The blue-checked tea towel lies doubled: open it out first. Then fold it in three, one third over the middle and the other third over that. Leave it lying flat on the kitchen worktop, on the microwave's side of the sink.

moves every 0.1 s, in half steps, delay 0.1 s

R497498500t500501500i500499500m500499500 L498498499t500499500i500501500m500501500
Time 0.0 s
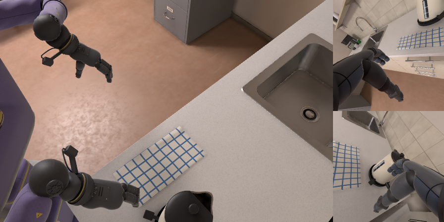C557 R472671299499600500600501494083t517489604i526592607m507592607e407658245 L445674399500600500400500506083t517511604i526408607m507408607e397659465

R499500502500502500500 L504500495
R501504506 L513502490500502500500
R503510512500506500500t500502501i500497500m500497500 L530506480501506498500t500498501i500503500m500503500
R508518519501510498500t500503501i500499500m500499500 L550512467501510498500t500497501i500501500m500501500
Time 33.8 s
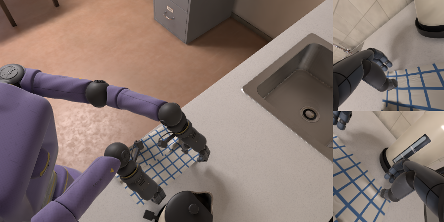C557 R492719316500600500578500437028t517518605i526562606m507562606e428659271 L529718351501600500407500537035t517485606i526435607m507435607e444694395

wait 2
R496500502503502500500 L497502498500502500500i500501500m500501500
R496506502 L499506494502504501500t500499500e496480479
R496514502502502501500 L501512488500506503500e492472464
R494518501500502503500 L502516491500504503500e487476455
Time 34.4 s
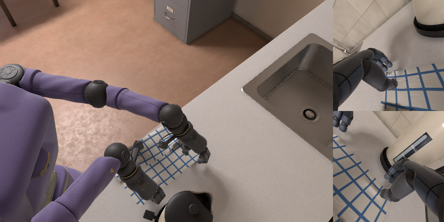C557 R491720317500600501577501436028t517518605i526562606m507562606e428659271 L529719350500600501408499539034t517485606i526435607m507435607e444693394

R494520501 L498520493500504500500e492490464
R496520502 L494518498e498500483
R497516500 L493516502e502506494
R497510500 L493512502500500500500e501506498
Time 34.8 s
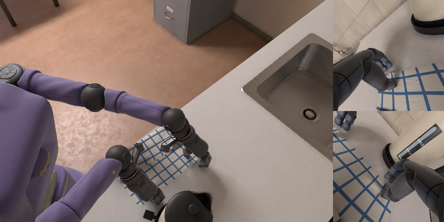C557 R491725317498600501576502436028t517518605i526562606m507562606e429661272 L530724349499600501409499541033t517484606i526435607m507435607e442690388

Le501504498
Li500501500m500501500
R496502502t501507499i500496499m500498500 L489504504t500493499i500505499m500502500
R495502504502500501500t501514497i500491497m500495499 L486504505t501485497i500510498m500505499
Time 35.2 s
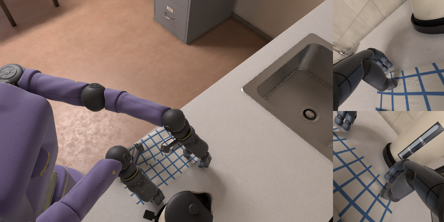C557 R491726317499600501576501436027t517519605i526562606m507562606e429662272 L530724349500600500409500541031t517483605i526436606m507436606e443691389

R492502507t502522494i500485495m500492498 L485504506t502478494i500515495m500508498
R491502506t502519494i500486495m500493498 L484504508t502480494i500515495m500508498
R491500506502500501500t502517494i500486495m500494499 L485502506502500504500t502482494i500515495m500507499
R492496504t501511496i500488496m500496500 L487500508t501491497i500510497e502494504
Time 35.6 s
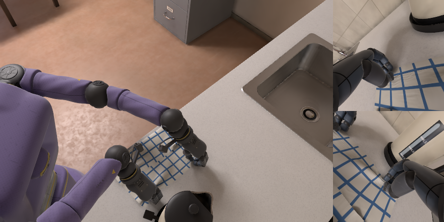C557 R490726318498600501576502436000t519538601i526551603m507551603e429662272 L529725350499600500409499541000t519462600i526448603m507448603e444694394

R493496502502500501500t501510496i500488496m500496500 L488498503t500492497i500511496m500503500e501496508
R494498505t501512495i500487495m500495499 L488498506502500501500t501492497i500511496m500504500e501502506
R494498505502500504500t501513494i500487495m500495499 L488498506502500504500t501491497i500512496m500504500e498500496
R492498504t502514494m500494499 L489500504t502490497i500512496m500504500e498500493
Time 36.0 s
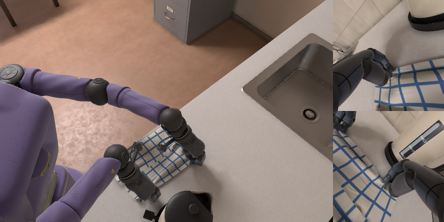C557 R489726319497600503576504436000t518538602i526549604m507549604e429662272 L527725350496600502409496541000t518459600i526452603m507452603e444693396

Ri500487494 L490500503t502489495i500512495m500505499
Rt502514493i500486493m500494498 Lt502488494i500513494
Rt502513494m500494498 Lt502487494m500506498
L496500502i500513494
R496494502497500498500t502514493i500487493 L495494504498500499500
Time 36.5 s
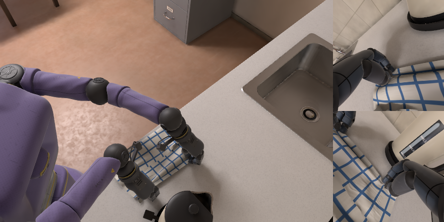C557 R488726319496600503576505436000t518540602i526546604m507546604e429661272 L526724350496600502409496541000t517458601i526454604m507454604e444693397

R495484504495500494500t502515493 L494484505495500494500i500513493m500506498
R490470510490500490500i500487493 L490470510491500488500t502486493i500514493
R485458514485498486500 L485458514486500485500
R481456518484496485500m500494498 L481456518485500484500m500506498
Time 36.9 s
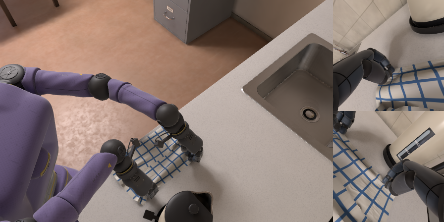C557 R488722321501600498576498436000t517541602i526546604m507546604e428659273 L526721352502600497409503541000t517458602i526454605m507454605e445695403

R484460518485496486500t500494504i500499502m500499502 L481460518485500486500t503485492i500514492m500506497
R486470515487498490500t500495504 L484470515487500490500m500507497
R488482509492498494500m500500501 L487480510492500494500i500514492
R494490505t501508497i500493496m500496498e496494512 L494490505
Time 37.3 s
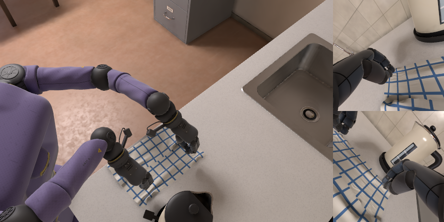C557 R485715324510599487577484438000t517537605i526546607m507546607e426654279 L522713355511599487410515540000t517458602i526455605m507455605e445698416

Rt501512495i500490495m500494497
R498496499500500500500t500504498i500496498m500497499 Lt502490495i500511494m500504498
Rt500501500i500498499m500499500 Lt500497499i500505498m500501500
Rt500501500 Lt499504502i500501500m500499501
R497498500t500501500 Lt499506502i500499501m500498501
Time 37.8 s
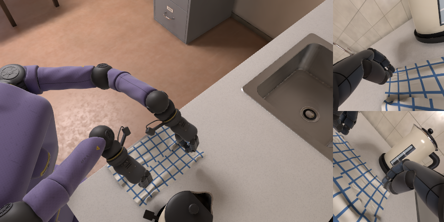C557 R485714324511599487577483439000t517537605i526545606m507545606e425653280 L522713356511598487410516540000t517460602i526454606m507454606e445699418

R497500500 L496498502
Rt500501499i500498499
hold
Rt500502499 Lt500493497i500506497m500503499
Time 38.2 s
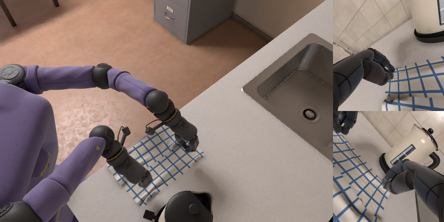C557 R485714324511599487577483439000t517537605i526545606m507545606e425653280 L522713356511599487410516540000t516464604i526453606m507453606e445699418

Lt502483492i500512493m500506497
Lt503479490i500515491m500508496
R500500497t500497500i500502500m500503500 L500500497t501490495i500506495m500500499
R502502494502500501500t500488501i500511500m500508500 L501502496502500501500t500512502i500489501m500488502
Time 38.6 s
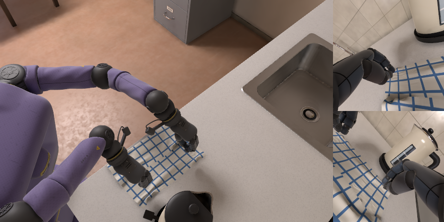C557 R485714324511599487577483439000t517537605i526546606m507546606e425653280 L522713356511598487410516540000t517460602i526455605m507455605e445699418

R506504489505502504500t500482501i500513500m500518501 L503504492505502504500t500525503i500476502m500477502
R508506489506502505500t500483501i500515500m500514500 L506504489506502505500t500527503m500480502
R508508489508502506500m500510500 L508506489506502505500t500522501i500484500m500485500
R508508489508502506500 L507506490506502505500
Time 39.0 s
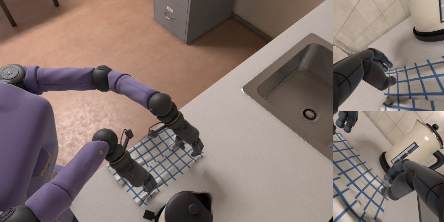C557 R486716322507599491577489437027t517519606i526561607m507561607e426655277 L524715354508599491410511542036t517485605i526433607m507433607e445697413

R511506488506500505500 L507506490508502506500t500505500i500497500
R510506487506500505500 L506508489508502506500i500499500
R510508487506502505500 L507508490506502505500
R508508489506502505500 L507506490506502505500
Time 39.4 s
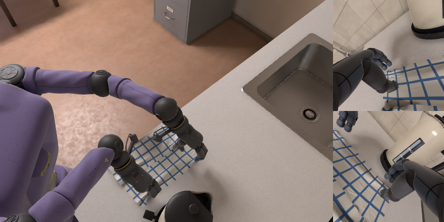C557 R489718320503600495577494437031t517517606i526563607m507563607e427657275 L526717352504600495410505543044t516490605i526430607m507430607e445695407

R508506489506502505500 L506506492506500505500
R508508489506502505500 L503508492506500505500
R506512492505500504500 L502512494505502504500
R504516495 L498516496
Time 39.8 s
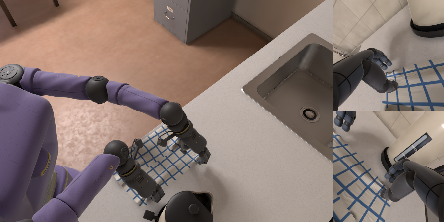C557 R491721318499600500576501435031t517517606i526563607m507563607e428660272 L529719350499600500410499545044t517490605i526430607m507430607e444691395

R501520498502500501500 L498520499
R498520499 L497522500
R498516499 L496516499e499502494
R498510499 L494510501e500496497
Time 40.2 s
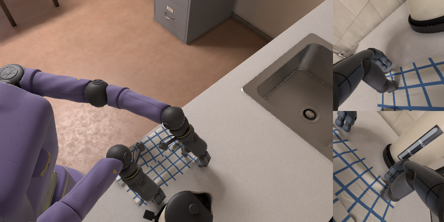C557 R492725317499600501576502436031t517517606i526563607m507563607e429662272 L529724349499600500411499545044t517490605i526430607m507430607e444692394

R498504499 L493506502
hold
hold
R496504502t500502499 L492504504t500496500i500503500m500503500
